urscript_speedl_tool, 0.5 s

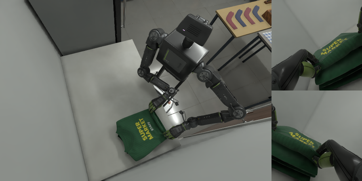R 235 1170 303, -41 81 -42, -72 -57 -40, 0, tips 22 44 122, 19 61 127, 3 55 126, -13 49 122, -28 51 110. L 334 1171 125, -52 82 -22, 72 56 40, 0, tips 22 -45 121, 22 -60 127, 5 -55 126, -12 -50 119, -27 -50 109. Base. Camera 1261, 8 92 38, 100 -8 0

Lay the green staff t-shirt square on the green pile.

speedl(in_tool([0.000, 0.000, 0.000, 0.00, 0.00, 0.00]), a=5) # right
rq_move(124) # right
set_thumb([-0.012, -0.129, 0.043]) # right
set_index([0.002, 0.098, 0.022]) # right
set_middle([-0.002, 0.075, 0.012]) # right
set_ring([-0.002, 0.066, 0.003]) # right
set_little([-0.003, 0.062, 0.003]) # right
speedl(in_tool([0.000, 0.000, 0.000, 0.00, 0.00, 0.00]), a=5) # left
rq_move(127) # left
set_thumb([-0.011, 0.126, 0.040]) # left
set_index([0.003, -0.096, 0.024]) # left
set_middle([-0.001, -0.074, 0.012]) # left
set_ring([-0.002, -0.067, 0.006]) # left
set_little([-0.003, -0.065, 0.002]) # left
set_base([0.000, 0.000, 0.000])
